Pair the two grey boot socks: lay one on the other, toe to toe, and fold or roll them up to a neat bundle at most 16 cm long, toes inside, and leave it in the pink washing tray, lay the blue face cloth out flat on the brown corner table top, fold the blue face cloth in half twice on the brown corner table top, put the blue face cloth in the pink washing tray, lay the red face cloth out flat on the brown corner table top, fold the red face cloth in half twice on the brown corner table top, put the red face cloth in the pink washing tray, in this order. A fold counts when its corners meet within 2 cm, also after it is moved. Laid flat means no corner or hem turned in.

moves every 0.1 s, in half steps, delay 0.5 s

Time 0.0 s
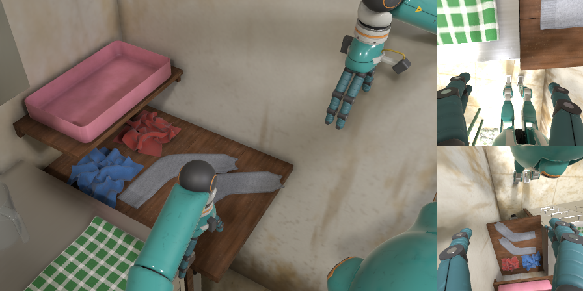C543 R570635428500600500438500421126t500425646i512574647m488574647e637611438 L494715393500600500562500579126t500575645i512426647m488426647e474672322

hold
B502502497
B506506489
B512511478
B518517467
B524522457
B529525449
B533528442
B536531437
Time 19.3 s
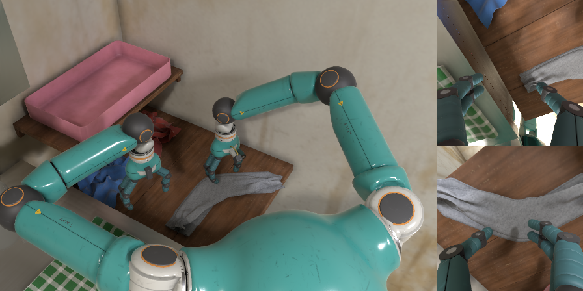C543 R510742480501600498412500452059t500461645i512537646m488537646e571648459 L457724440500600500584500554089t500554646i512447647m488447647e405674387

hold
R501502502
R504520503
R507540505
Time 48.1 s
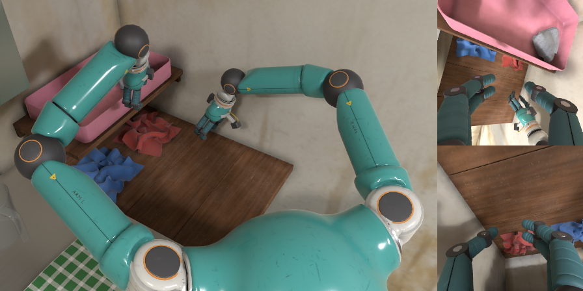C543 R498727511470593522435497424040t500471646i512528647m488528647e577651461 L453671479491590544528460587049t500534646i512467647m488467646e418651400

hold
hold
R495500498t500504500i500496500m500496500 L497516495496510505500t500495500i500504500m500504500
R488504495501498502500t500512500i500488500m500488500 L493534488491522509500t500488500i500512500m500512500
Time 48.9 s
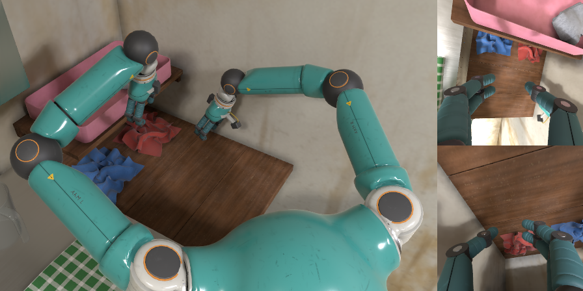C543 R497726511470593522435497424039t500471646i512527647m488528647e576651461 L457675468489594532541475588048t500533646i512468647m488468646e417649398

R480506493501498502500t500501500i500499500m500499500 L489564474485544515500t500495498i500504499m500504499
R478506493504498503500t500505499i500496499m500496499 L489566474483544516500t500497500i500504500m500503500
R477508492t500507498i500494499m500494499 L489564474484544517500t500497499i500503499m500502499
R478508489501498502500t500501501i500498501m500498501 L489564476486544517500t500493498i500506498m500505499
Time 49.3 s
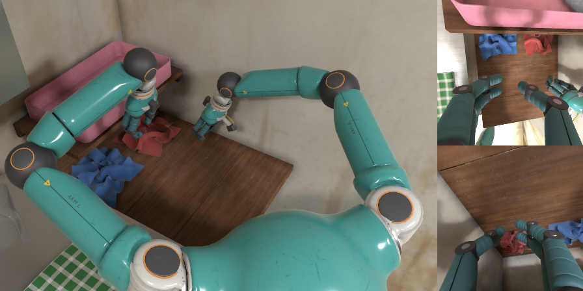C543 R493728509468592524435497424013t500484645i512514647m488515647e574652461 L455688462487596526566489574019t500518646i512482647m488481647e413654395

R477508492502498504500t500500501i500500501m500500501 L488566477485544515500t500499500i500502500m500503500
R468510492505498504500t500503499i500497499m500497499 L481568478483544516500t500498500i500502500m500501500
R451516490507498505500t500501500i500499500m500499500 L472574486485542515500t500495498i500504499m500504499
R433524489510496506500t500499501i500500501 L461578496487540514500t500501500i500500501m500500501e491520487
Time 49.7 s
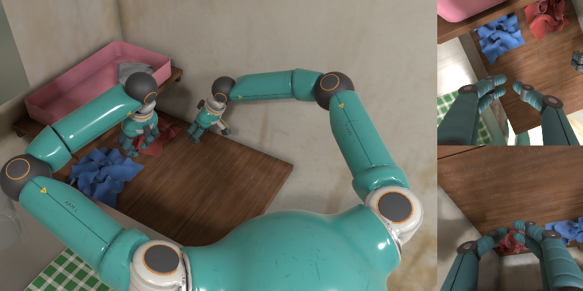C543 R489729508467591525436498423008t500487645i512512646m488513646e572653461 L452701457484597520586504551010t500513645i512486647m488486646e410658393

R416530488513494507500i500502501m500501501 L449576507488536511500t500497499i500503499m500503499e490520485
R407530488516492509500 L443568517491530509500t500504502i500498501m500500501
R407532488516492509500 L444566519493524508500
R412528488516494509500 L447558519494522506500m500499501
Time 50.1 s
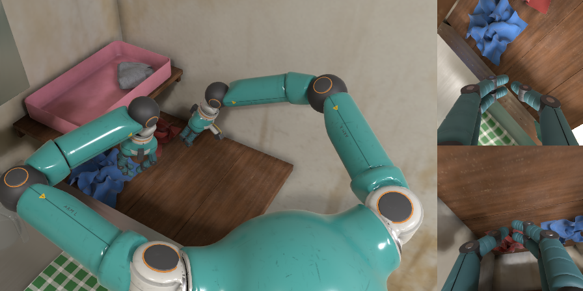C543 R481732505463589527438498422001t500491644i512509646m488509646e565655460 L448718452478596515597520514002t500509644i512490646m488489646e407666390

R422524490514494509500 L453550518496520505500
R434520492511496508500 L461542516497516504500
R447518494510496506500 L470534512497512504500
R461514496507496505500 L478526510497510504500
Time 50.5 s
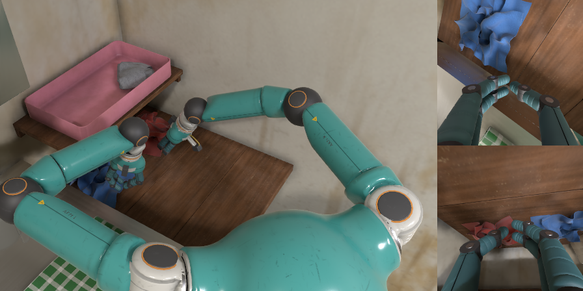C543 R463738503458584533442503419005t500489646i512511647m488510646e554661456 L437732454474596514596527492001t500509644i512491646m488490646e406669388

R478506498 L487514505
R493502499
L500498500
hold
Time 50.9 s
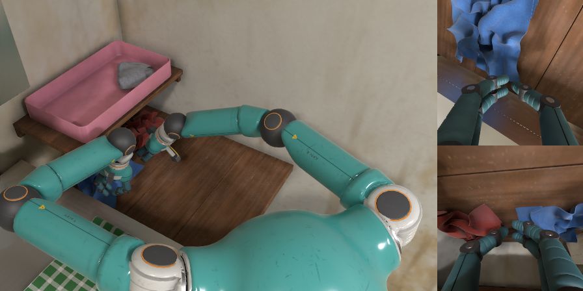C543 R447742501452578539445508417005t500489646i512511647m488510647e540672449 L427743458473595514593530478004t500511645i512490646m488490647e405674387

R500504500 L500502500
R498518501 L501518497
R496532500 L499532494
R495536498 L498534492
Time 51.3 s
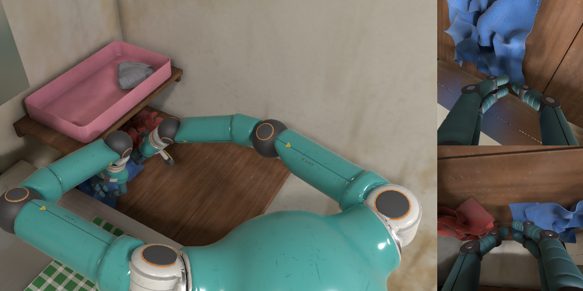C543 R443744501450576540446509416005t500489646i512511647m488510647e536677445 L425745459472595514592531474004t500511645i512490646m488490647e405675387

R495530498 L499528494
R497518499 L501516497
R500510500 L500500500
R503508501
R503506501 L498500501
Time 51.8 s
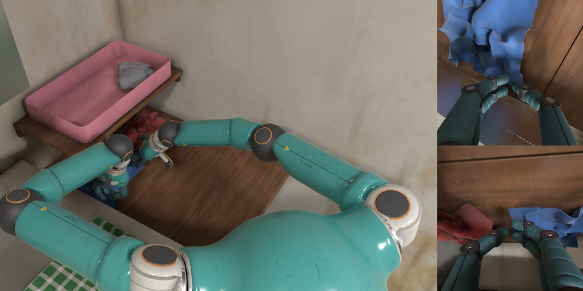C543 R442748501450577540446509416005t500488646i512511647m488510647e534680443 L425749458472595514592531474004t500511645i512490646m488490647e405677387

Ri500502502 L498504501
Ri500503502 L500504500
hold
hold
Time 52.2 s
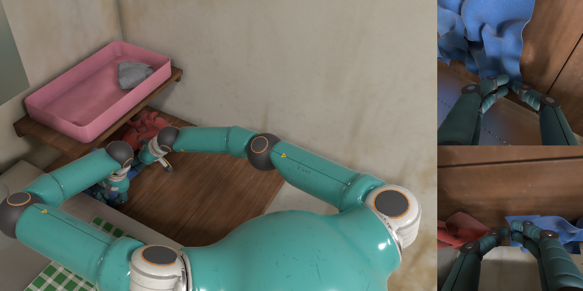C543 R441751501449576540446508416004t500488646i512509645m488510647e533685441 L425752457472595514592531474004t500511645i512490646m488490647e405679386

Ri500504502 Lt500502501
hold
hold
R501504502 L498502501t500503501
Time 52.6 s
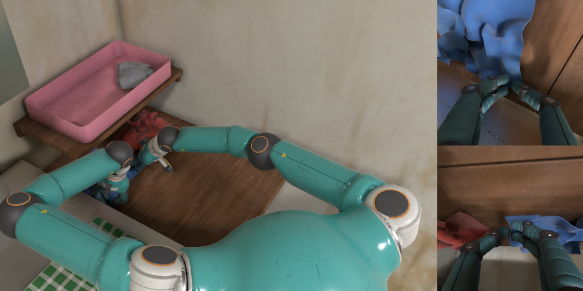C543 R442751501449576540446508416004t500488646i512509646m488510647e533684441 L425752457472595514592531474003t500510645i512490646m488490647e405679386

Ri500505503
L498504501
Lt500503501
Ri500505502
Lt500504502
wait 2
R511504494500500496500 L509504495499502498500t500505502
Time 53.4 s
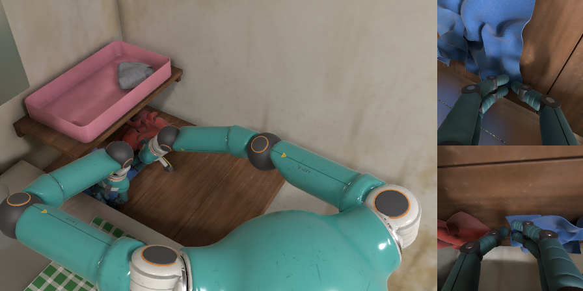C543 R442751501450576540446508416005t500488646i512510647m488510647e533684441 L425752457472595514592531474003t500510645i512490646m488490647e405679386

R531504486496500488500 L526504486498502496500
R554504478492502481500i500505501 L543504475497504495500
R572506470490502478500i500504501 L557504467494506494500
R580506466489502474500 L565504461494506492500t500506502
R581504465486502474500 L567504460495504491500
R582504467486502474500i500502501 L567504460495504491500t500506502
R583506469489502474500 L567504460494506492500
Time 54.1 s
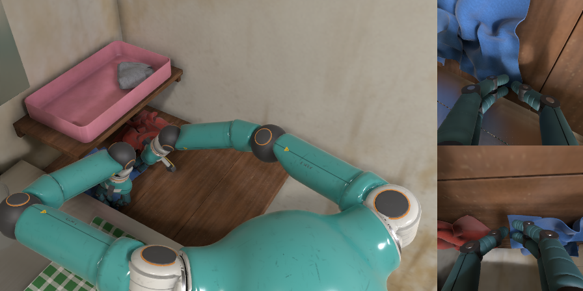C543 R446751499454579539446510416006t500488646i512511647m488510647e535680444 L429752455474596514592529473003t500510645i512490646m488490647e404679386

R585504472489502474500i500501501 L567504460494506492500
R587504476489502476500 L567504460494506492500
R587504485491502480500 L567504460494504492500t500505502
R587504489492502481500i500501500 L566504462496504493500
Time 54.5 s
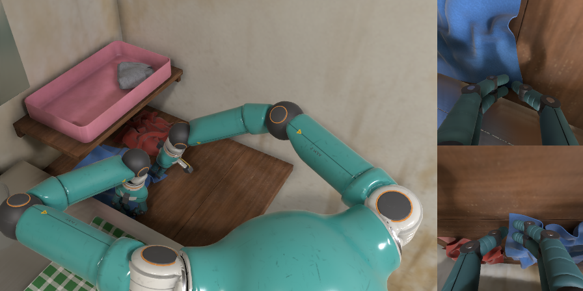C543 R465751491471590531447512416006t500488646i512512647m488510647e545665452 L444752446481597511592522468004t500511645i512490646m488490647e405680387

R589504493495502482500 L563504461496504493500
R589504493495502482500i500501500 L563504461494504494500
R588502491494502485500i500500501 L565504461494504494500
R585502489495502487500 L569504459495504496500t500504502
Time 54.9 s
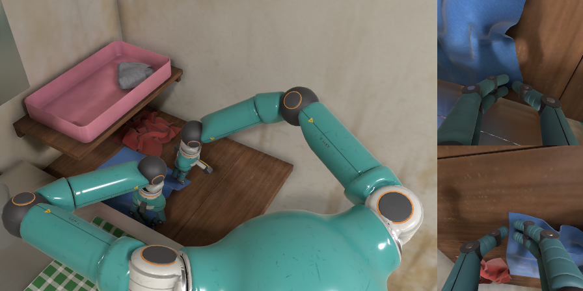C543 R483751485486596525447514416006t500488646i512512647m488510647e554658455 L459752437486599508592516464005t500512645i512490646m488490647e407682390

R584502482498502488500i500500501 L570504458495504496500
R581504473499500489500i500500499 L572504457495504496500
R572502470500500491500i500501500 L570504458496504497500
R564502470502500492500i500501500 L563504461498504496500t500504501
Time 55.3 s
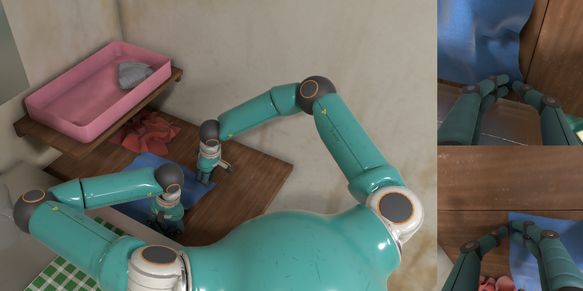C543 R502752483498598521448517416006t500488646i512512647m488510647e564652458 L473752429491599506591510460005t500512646i512490646m488490647e410685395

R553502476 L551504468t500503501
R540502481501502497500 L540504474499502498500
R525502487501502497500 L527502483
R511502494
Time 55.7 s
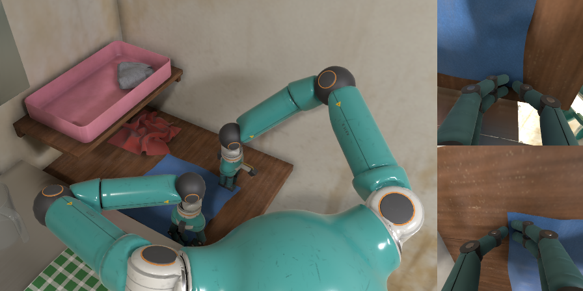C543 R518752479505598520449520416005t500488646i512510646m488510647e571648459 L486752421494600504590507458005t500512646i512490646m488490647e416689401

Ri500501501 L504502498
hold
hold
R498480496t500493500i500509500m500507500 L497482506497494499500t500510501i500493500m500493500
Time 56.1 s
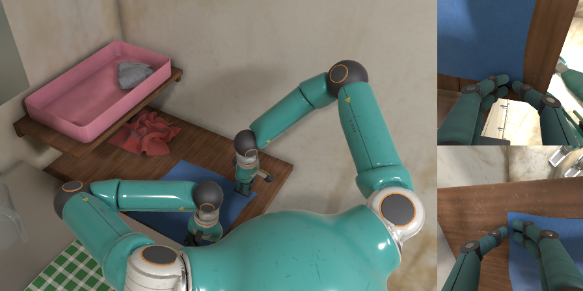C543 R529752473508597521449522417005t500488646i512510646m488510647e577643459 L496752415495600503590506456005t500512646i512490646m488490647e424694408

R495460491497500499500t500485500i500519500m500515500 L490460519499486498500t500520500i500485500m500485500
R491454482496500500500t500478500i500524499m500523500 L479454536500474500500t500523499i500477500m500477500
R487464475493500504500i500518500 L470464550500464500500t500515499
R485480472493500504500i500509500 L467480561499458498500t500506499
R483494468492500502500 L464494565501454497500
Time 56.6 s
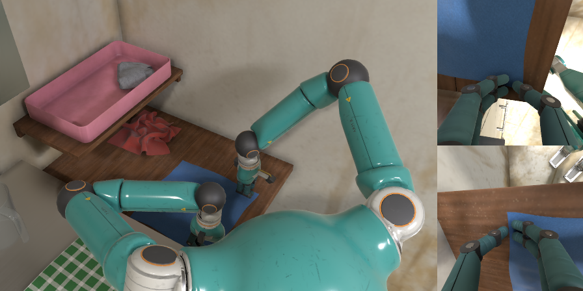C543 R529752473509597521449523417005t500488646i512510647m488510647e578642458 L497752414495600503590505456006t500513646i512490646m488489647e425693409

R482498467492500502500 L463498566502452499500
R483498468492500502500 L462498564500454500500
R483500468492500502500 L463498563500454500500
R483500468493500504500 L464500565502454499500
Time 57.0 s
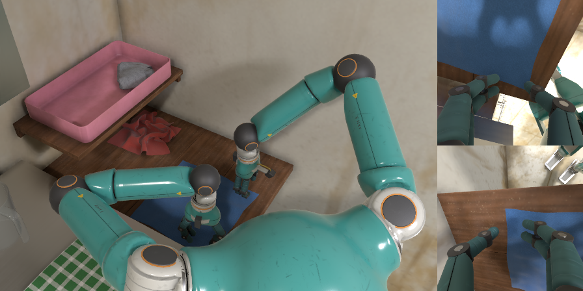C543 R527743469507598518449519416047t500468646i512533647m488531647e580638457 L492743423496600501597504477049t500535646i512469647m488469647e421687407

R483498468493502504500e492496498 L463500566502454499500
R483498468492502502500e487500498 L463498566502452499500
R485500467492500502500e490500499 L464496565502452499500
R484498470493500504500 L464496565502454499500
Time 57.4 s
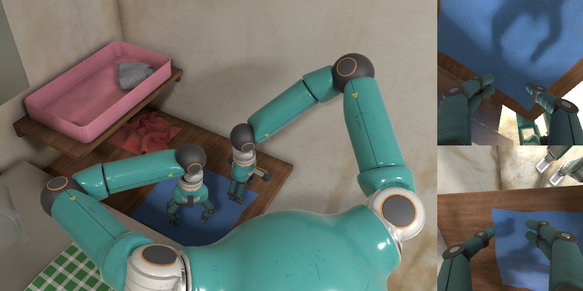C543 R523742461505599512448513415051t500465646i512534647m488534647e578638457 L484743438496600500599504513052t500535645i512466646m488466647e419686405

R484500470493500504500 L464502560501456497500
R484498470493500504500 L468498558502458499500
R486500474492500502500 L471498552502464499500
R489500479494500501500 L475498543502470499500
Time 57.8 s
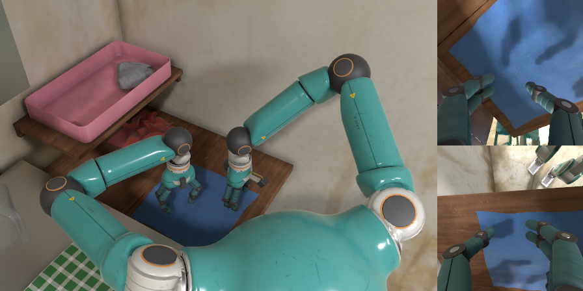C543 R520742455504600507447508415051t500465646i512534647m488534647e576638456 L477743450497600499590503544052t500535645i512466646m488466647e419686405

R491500484496500502500 L480500535500476500500
R495500487496500502500 L486500525500482500500
R498500492 L491500514501490502500
hold
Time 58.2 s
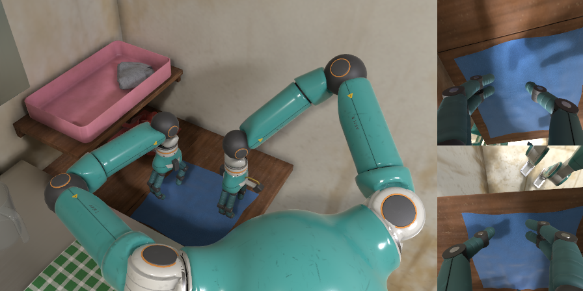C543 R516742448501600502447502415051t500465646i512534647m488534647e574638456 L469742464499600498570502572052t500535645i512466646m488466647e421686407

hold
hold
R496514502 L496514502502498499500
R496538505 L489540506
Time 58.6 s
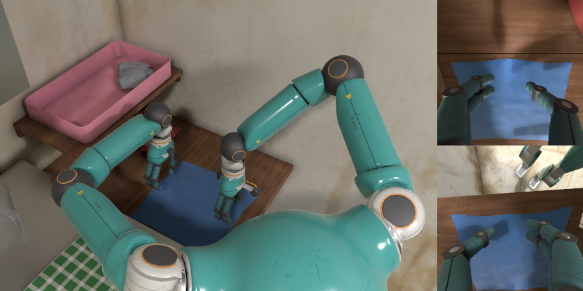C543 R514742444500600499447499415051t500465646i512534647m488534647e573639456 L464742472500600498555502584052t500535645i512466646m488466647e424686410

R494552506 L486554508500498500500
R494550506 L489550508
R496534505 L492532506500498500500
R498518501 L496516500
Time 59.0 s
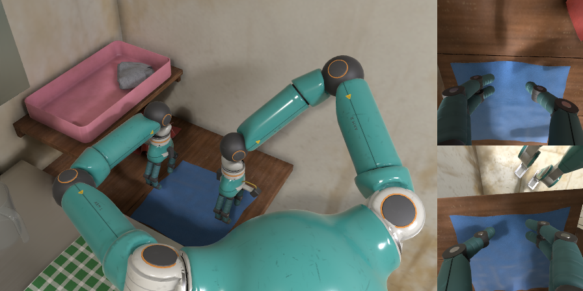C543 R514742444499600498447498415051t500465646i512534647m488534647e573639456 L464742473499600499553501585052t500535645i512466646m488466647e424685410

R500508500 L500506500
Rt500499500 L500506500
R501504502i500501500
hold
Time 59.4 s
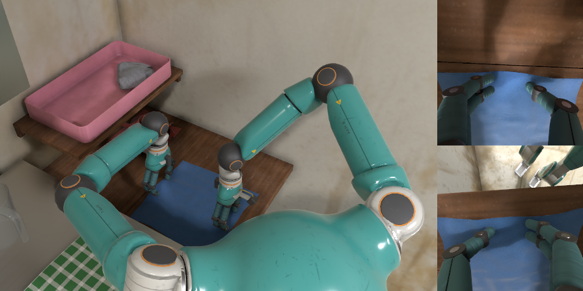C543 R512752445500600498447498415051t500465646i512534647m488534647e569645458 L461752474500600499552501585052t500535645i512466646m488466647e425690410

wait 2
Rt500505500i500496500m500495500 Lt500495500i500505500m500505500
Ri500495500
hold
Rt500505500i500495500m500495500 Lt500495500i500505500m500505500
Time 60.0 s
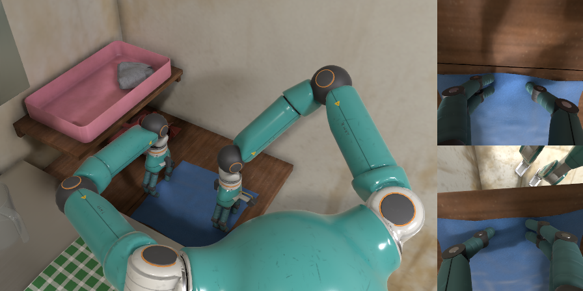C543 R512753445499600499447498415052t500465645i512533646m488534646e568647458 L461753474500600499552501586052t500535645i512466646m488466646e425691409

Rt500505500i500495500m500495500 Lt500495500m500505500
Rt500505500m500495500 L499504498i500504500m500505500
R502502499t500505500i500495500m500495500 Lt500495500i500504500m500505500
Rt500505500i500496500m500495500 Lt500495500i500504500m500505500
R500504500t500505500i500496500m500495500 Li500504500m500505500
Rt500505500i500496500m500495500 Lt500496500i500504500m500505500
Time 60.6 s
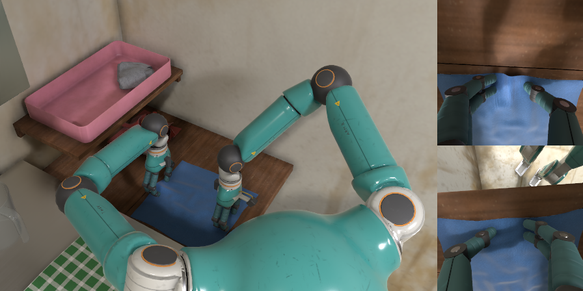C543 R512753445499600499447499415045t500468645i512529646m488530646e568647458 L461753474500600499552501586044t500531645i512470646m488470647e425691409

Rt500505500i500496500m500495500 Lt500496500i500504500m500505500
Rt500505500i500496500m500495500 L498506501t500496500i500504500m500505500
R501504497t500506500i500496500m500495500 Lt500496500i500504500m500505500
Rt500506500i500496500m500495500 Lt500496500i500504500m500505500
